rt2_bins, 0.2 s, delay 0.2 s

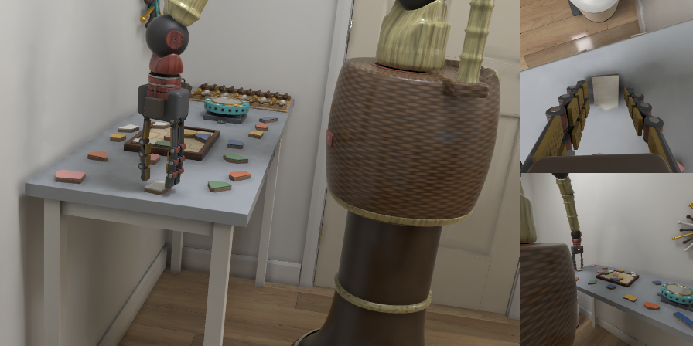R 604 208 37, 0 -1 -100, 88 -47 1, 49. Base. Camera 601 1467 457, -15 -94 -30, -99 13 10

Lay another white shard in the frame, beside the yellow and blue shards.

0 128 128 126 128 129 128 189 128 128 128
